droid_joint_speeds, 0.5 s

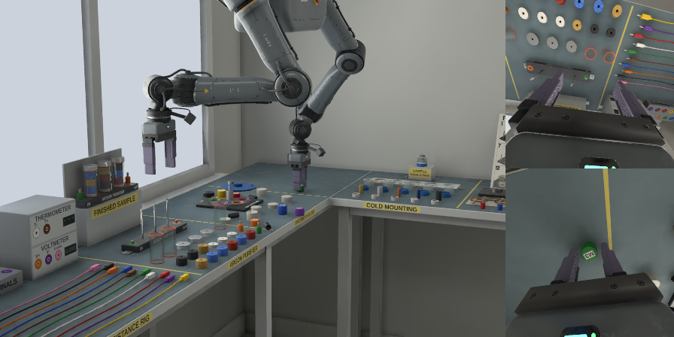R joints -30 36 7 70 -41 -31 37, 141 -520 24, 0 0 -100, 0 100 0, 42. L joints -34 -8 16 130 29 -95 -46, 200 350 247, 0 0 -100, 0 100 0, 94. Torso joints 709. Base. Camera -930 2206 662, 41 -89 -19, -91 -42 -1

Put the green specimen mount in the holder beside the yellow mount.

[0.00, 0.00, 0.00, 0.00, 0.01, 0.00, 0.00, 1.00, 0.00, 0.00, 0.00, 0.00, 0.00, 0.00, 0.00, 0.00, 0.000, 0.000, 0.000, 0.000]
